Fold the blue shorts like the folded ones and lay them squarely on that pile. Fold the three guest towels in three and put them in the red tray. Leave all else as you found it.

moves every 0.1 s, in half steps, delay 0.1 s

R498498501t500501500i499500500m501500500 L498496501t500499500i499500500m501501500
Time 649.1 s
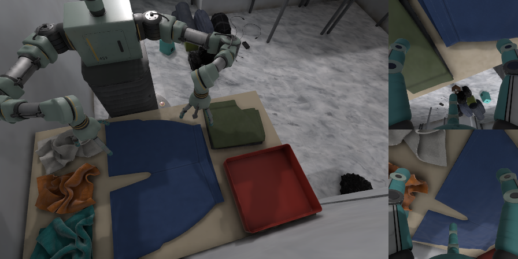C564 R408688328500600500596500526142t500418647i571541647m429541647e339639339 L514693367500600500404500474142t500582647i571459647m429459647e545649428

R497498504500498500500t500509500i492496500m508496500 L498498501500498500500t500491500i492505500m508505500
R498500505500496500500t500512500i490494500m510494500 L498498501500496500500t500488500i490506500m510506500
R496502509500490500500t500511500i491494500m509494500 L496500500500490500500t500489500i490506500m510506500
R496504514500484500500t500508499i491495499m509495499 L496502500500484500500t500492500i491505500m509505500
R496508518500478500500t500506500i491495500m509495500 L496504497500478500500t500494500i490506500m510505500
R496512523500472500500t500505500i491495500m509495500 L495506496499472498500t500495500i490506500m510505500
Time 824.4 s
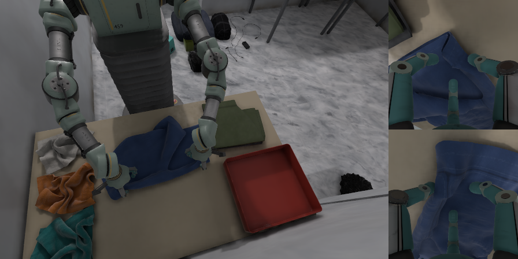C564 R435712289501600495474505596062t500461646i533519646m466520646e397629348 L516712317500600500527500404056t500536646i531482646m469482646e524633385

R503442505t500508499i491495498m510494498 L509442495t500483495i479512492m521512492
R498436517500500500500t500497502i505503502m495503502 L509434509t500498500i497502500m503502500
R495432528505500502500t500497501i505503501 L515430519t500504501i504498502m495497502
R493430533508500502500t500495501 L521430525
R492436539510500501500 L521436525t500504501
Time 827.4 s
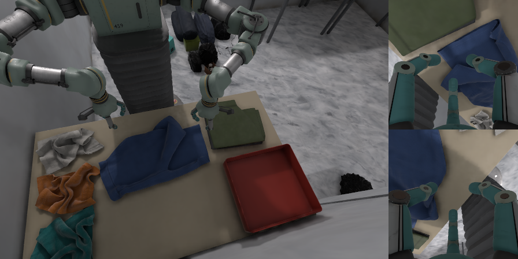C564 R422681350500600499474501597060t500462647i533519646m467519647e356597349 L520684351500600500527500404050t500533646i528484646m471483647e558613409

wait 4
R498498501 L498498501
hold
hold
L498498501
hold
hold
R499498498 L496496502498498501500
R498498492 L492496502498494501500
R499496482 L486498503500486500500
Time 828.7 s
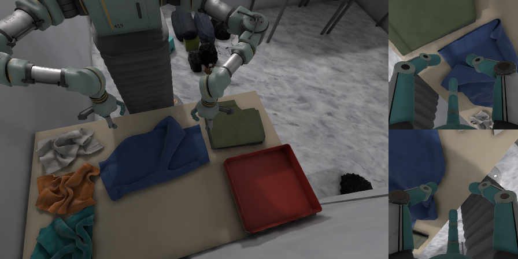C564 R422681350500600499474500597060t500462647i533519646m467519647e356597349 L520684351500600500527500404050t500533646i528484646m471483647e558613409

R499496473 L479500503500478500500
R501496461 L470500503500470500500
R501498452 L464500501500464500500
R503498446 L462500500500462500500
R502496444 L462502500500460500500
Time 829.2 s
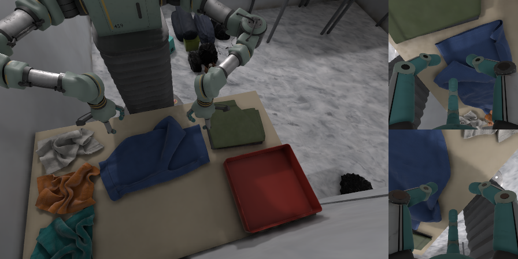C564 R422681343500600500474500597060t500462647i533519646m467519647e356597349 L515684351500600500544500410050t500533646i528484646m471483647e557615408

R502496444500498500500 L462506502500458500500
R503496446 L462506502500458500500
R503498446 L464508501500458500500
R503498446 L466508500500458500500
R503496446 L468510499500458500500
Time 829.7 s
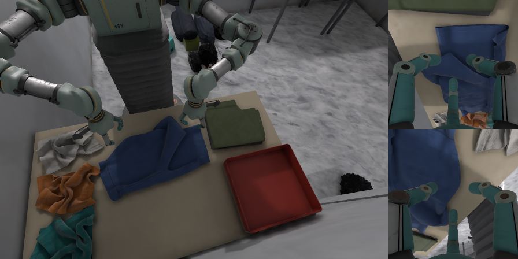C564 R423681332500600500473500596060t500462647i533519646m467519647e359598348 L508685351500600500568500426050t500533646i528484646m471483647e553618404

R504496445 L468508499498458501500
R504496445 L472510499500458500500
R504498448 L472510499500458500500
R504500448 L474512498500460500500
R504504448 L475516500500462500500
